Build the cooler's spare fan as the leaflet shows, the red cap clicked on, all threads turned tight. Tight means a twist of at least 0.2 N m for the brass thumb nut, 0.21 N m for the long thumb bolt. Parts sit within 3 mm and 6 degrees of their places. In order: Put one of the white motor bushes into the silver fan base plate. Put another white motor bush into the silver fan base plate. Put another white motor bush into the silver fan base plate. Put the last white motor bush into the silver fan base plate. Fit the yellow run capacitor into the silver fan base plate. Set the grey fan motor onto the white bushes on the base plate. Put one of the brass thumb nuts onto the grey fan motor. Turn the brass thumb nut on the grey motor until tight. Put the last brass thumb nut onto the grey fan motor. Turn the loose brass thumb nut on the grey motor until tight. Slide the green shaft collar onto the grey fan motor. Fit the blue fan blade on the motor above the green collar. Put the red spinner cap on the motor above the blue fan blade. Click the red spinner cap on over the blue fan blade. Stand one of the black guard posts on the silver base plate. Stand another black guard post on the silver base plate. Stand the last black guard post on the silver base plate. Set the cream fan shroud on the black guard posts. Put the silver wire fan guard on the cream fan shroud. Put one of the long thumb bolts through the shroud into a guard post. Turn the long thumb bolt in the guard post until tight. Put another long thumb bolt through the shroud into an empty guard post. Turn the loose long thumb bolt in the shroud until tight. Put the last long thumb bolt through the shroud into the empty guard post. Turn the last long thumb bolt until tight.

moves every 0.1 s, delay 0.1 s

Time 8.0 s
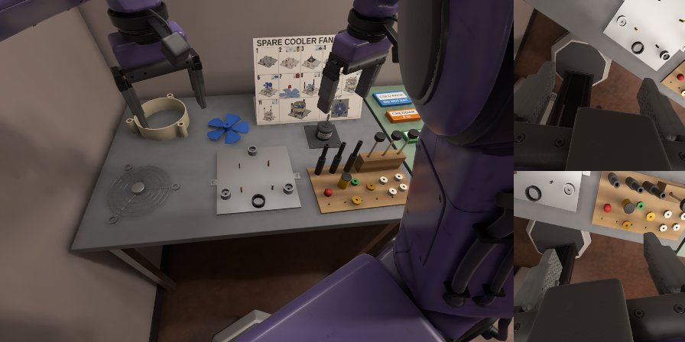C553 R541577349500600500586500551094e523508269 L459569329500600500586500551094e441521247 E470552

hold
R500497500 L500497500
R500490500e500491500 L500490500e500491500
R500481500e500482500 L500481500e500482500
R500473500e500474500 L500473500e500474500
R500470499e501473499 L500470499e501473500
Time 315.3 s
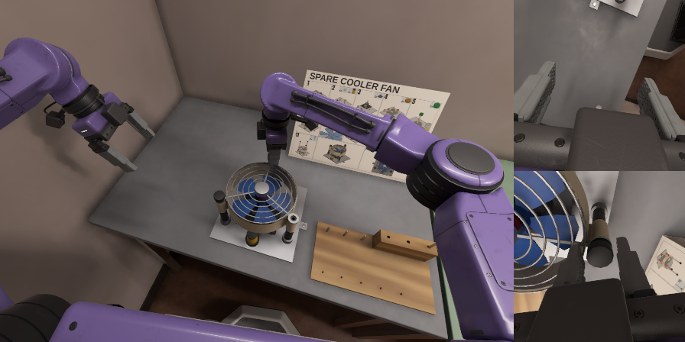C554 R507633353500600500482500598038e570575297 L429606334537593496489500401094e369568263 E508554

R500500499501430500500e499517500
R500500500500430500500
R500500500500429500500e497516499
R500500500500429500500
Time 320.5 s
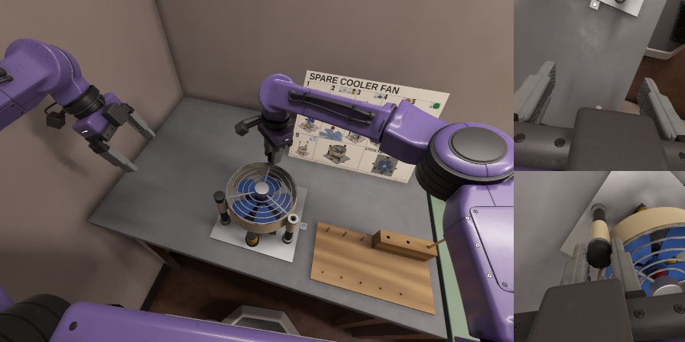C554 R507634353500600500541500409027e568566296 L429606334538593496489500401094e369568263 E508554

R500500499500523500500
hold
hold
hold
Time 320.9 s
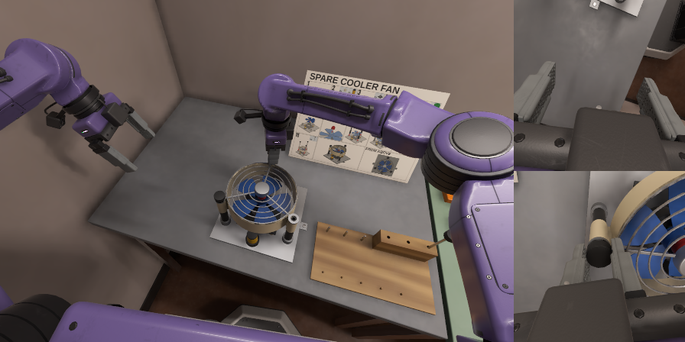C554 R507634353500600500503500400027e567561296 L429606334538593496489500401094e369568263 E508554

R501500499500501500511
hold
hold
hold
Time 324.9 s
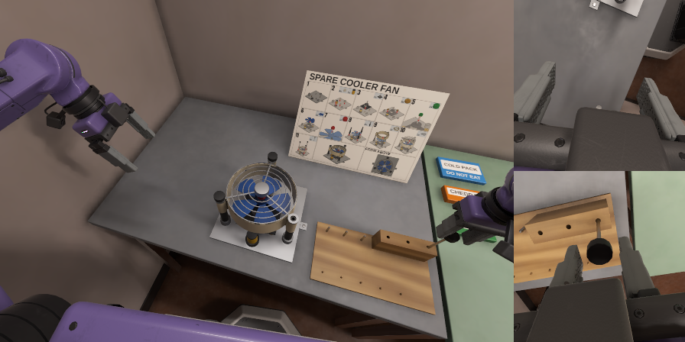C554 R609633295502600502596499472043e631580214 L429606334538593496489500401094e369568263 E508554

hold
R500500500500500500477
hold
hold
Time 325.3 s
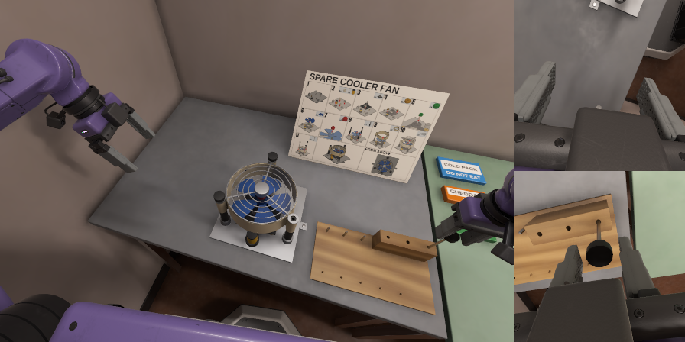C554 R609634295502600502596499472030e631581213 L429606334538593496489500401094e369568263 E508554

hold
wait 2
R500488500
R500474500
R500456499
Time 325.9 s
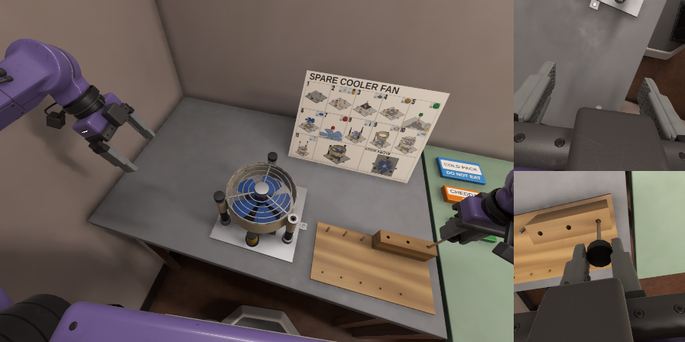C554 R609632295502600502596499472027e631581213 L429606334537593496489500401094e368568263 E508554

R499445498500498500500
R496437499500488500500
R492436500499474500500
R483443501499457500500
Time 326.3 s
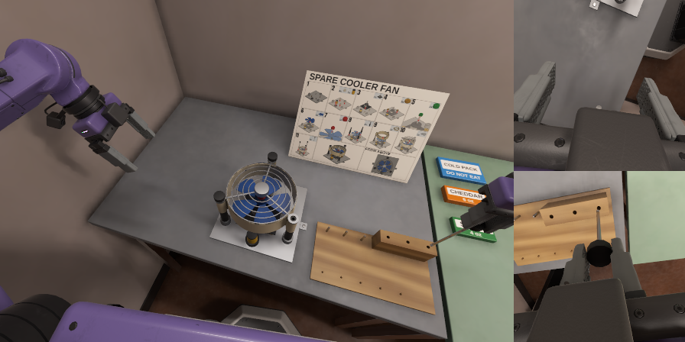C554 R608613295501600503598499480027e631579215 L429606334538593496489500401094e368568263 E508554

R472452503499444500500
R463465504500437500500
R458476505500435500500
R457486506500435500500
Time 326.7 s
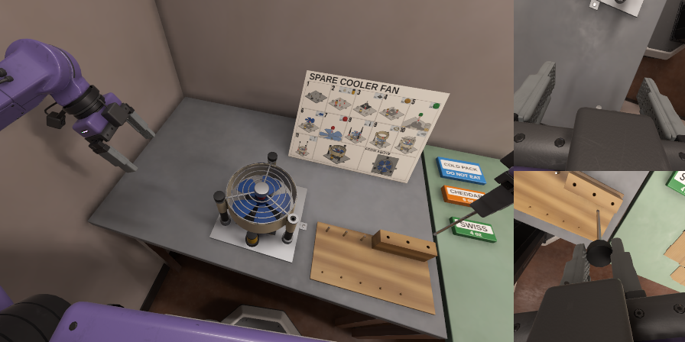C554 R599596296500600502589499546027e632572223 L429606334537593496489500401094e368568263 E508554

R458492506500435500500
R460495506500435500500e497486526
R461497505500435500500
R461498505500435500500
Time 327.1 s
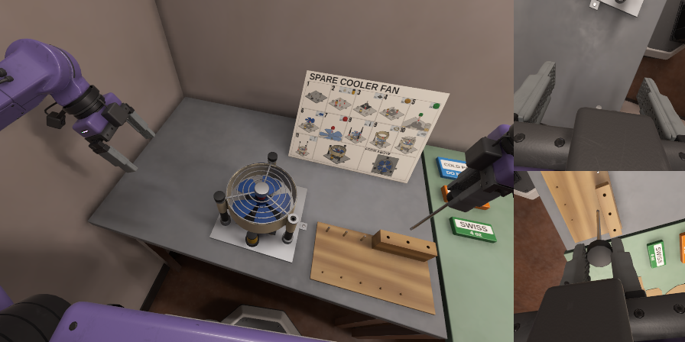C554 R584593298499600501529499596027e631566231 L429607334537593496489500401094e369568263 E508554

R462499505500435500500
R463498505500435500500
R463498505500434500500e491493531
R463498505501434500500e489498534
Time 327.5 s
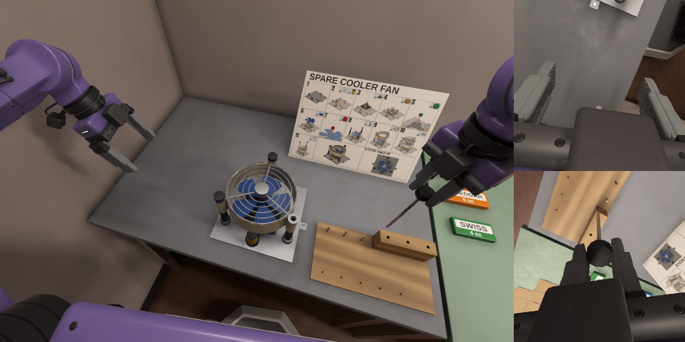C554 R570593299499600500450500587027e629562242 L429607334537593496489500401094e369568263 E508554

R463498505501435501500
R463498505500435501500
R462498505500435501500
R461498506501435500500e480506540
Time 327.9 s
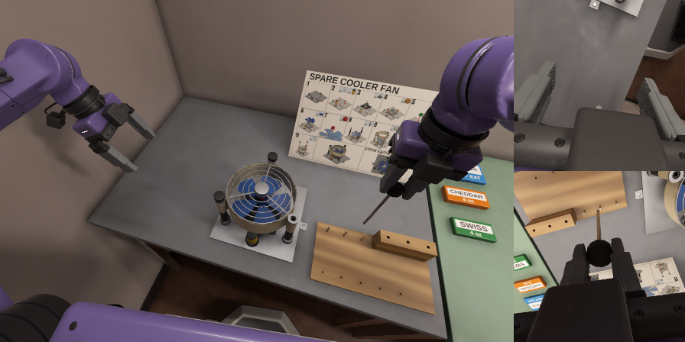C554 R556592301499600499403499523027e624560254 L429606334537593496489500401094e368568263 E508554

R459498506501435500500e477510542
R457498506501435501500e472512543
R455498506500435501500e468512543
R451499507500435501500e462515544
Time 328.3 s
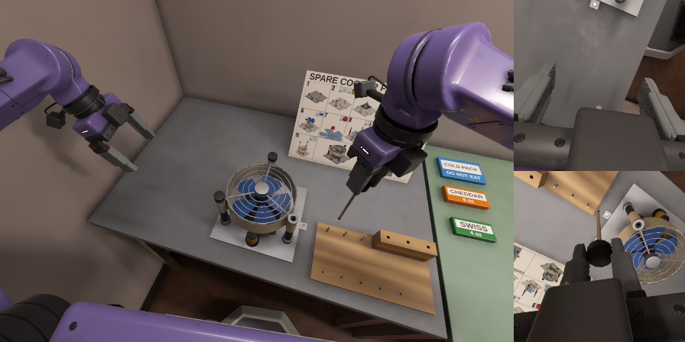C554 R542591303500600499416499446027e616563269 L429606334537593496489500401094e369568263 E508554

R449501507500437501500e457512542
R451506507500445501500e460512535
R458512506501456501500e465509526
R473517503501474501500
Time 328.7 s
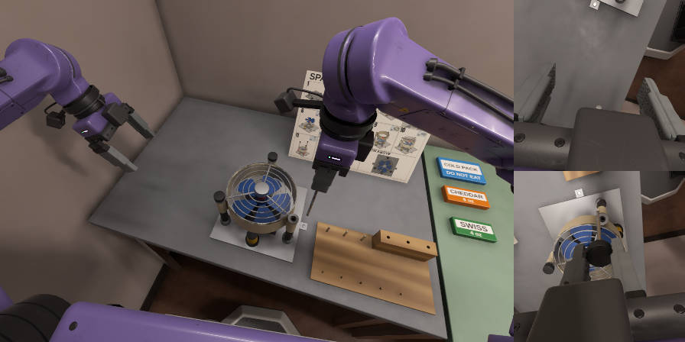C554 R524592305500600498475498403027e601567283 L429607334537593496489500401094e369568263 E508554

R488518501501488500500
R499513500
R502506500500500500500
hold
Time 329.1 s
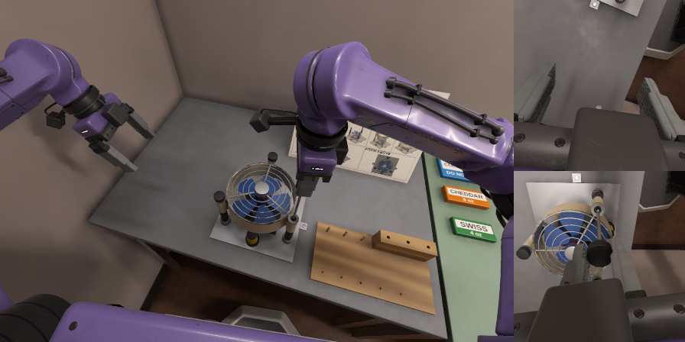C554 R519598306500600499492499400027e596571288 L429606334537593496489500401094e368568263 E508554

hold
hold
R500500500
R500501499
R500502499
